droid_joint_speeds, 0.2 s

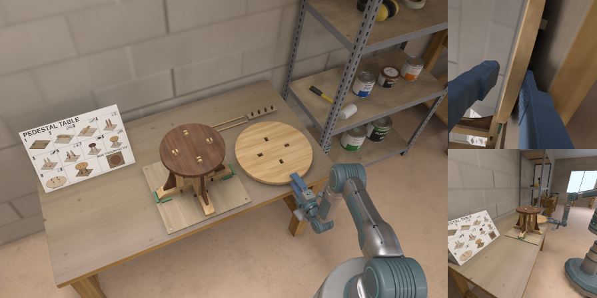R joints 24 98 85 -22 -91 -91, 659 -179 759, 100 -4 -3, -3 0 -100, 34. Torso joints 315. Base. Camera -60 577 2247, 54 -29 -79, -45 -89 2

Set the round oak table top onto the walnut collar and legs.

[0.00, 0.00, 0.00, -0.01, 0.00, 0.01, 0.90, 0.000, 0.000, 0.000, 0.00]
